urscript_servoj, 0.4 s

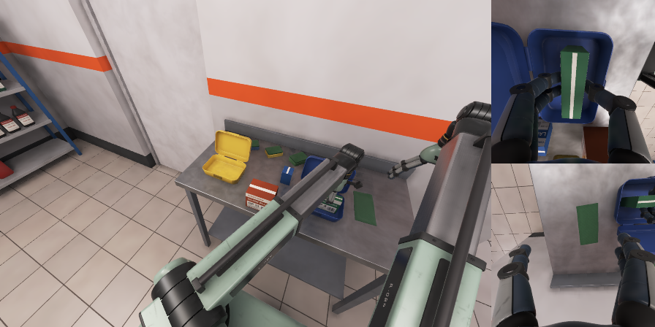R joints 13 110 254 0 -110 -103, 666 -314 252, 0 0 -100, 0 100 0, 126, tips 0 -75 146, 12 74 147, -12 74 147. L joints -24 96 198 0 -95 24, 613 -82 82, 1 0 -100, -100 0 -1, 24, tips 0 20 145, 12 -20 146, -12 -20 146. Torso joints 654. Camera 35 35 729, 65 31 -69, 43 -90 0
servoj([0.2285, 1.9252, 0.254, -0.0004, -1.9253, -1.7996]) # right
rq_move(0) # right
set_thumb([0.000, -0.075, 0.146]) # right
set_index([0.012, 0.074, 0.147]) # right
set_middle([-0.012, 0.074, 0.147]) # right
servoj([-0.4214, 1.6735, 0.198, -0.0011, -1.6657, 0.4228]) # left
rq_move(207) # left
set_thumb([0.000, 0.020, 0.145]) # left
set_index([0.012, -0.020, 0.146]) # left
set_middle([-0.012, -0.020, 0.146]) # left
set_torso([0.654])

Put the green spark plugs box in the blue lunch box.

servoj([-0.4214, 1.6668, 0.197, -0.0010, -1.6581, 0.4228]) # left
rq_move(193) # left
set_thumb([0.000, 0.025, 0.145]) # left
set_index([0.012, -0.025, 0.146]) # left
set_middle([-0.012, -0.025, 0.146]) # left
